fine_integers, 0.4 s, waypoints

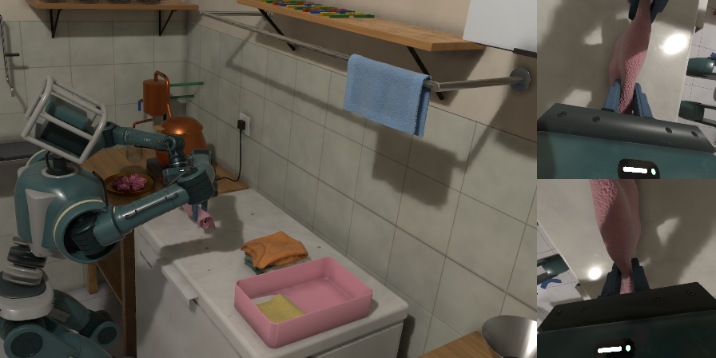R 458 -52 63, 0 0 -100, 100 -1 0, 19. L 459 75 64, -1 -50 -87, -100 1 0, 21. Base. Camera -279 -1579 927, 51 77 -39, 85 -52 8
45768,-5151,6319,-22303,-22090,-4,1926,45948,7511,6352,19193,-19297,5096,2062,0,0,0

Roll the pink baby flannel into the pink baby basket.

46279,-5309,9510,-21853,-22524,-4,1843,45841,7310,9552,19713,-18856,5255,1930,-1,-20,0
